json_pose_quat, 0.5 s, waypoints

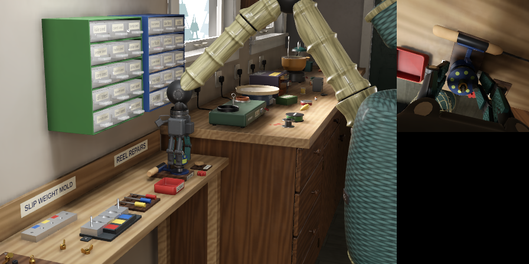R 692 -392 70, 0 -1 -100, -31 -95 1, 67. Camera 536 1450 606, 5 -97 -23, -100 -5 1
{"arm": {"position": [0.692, -0.392, 0.070], "rotation": [0.004, 0.988, -0.155, 0.003], "gripper": 0.067}}

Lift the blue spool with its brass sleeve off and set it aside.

{"arm": {"position": [0.691, -0.392, 0.071], "gripper": 0.014}}
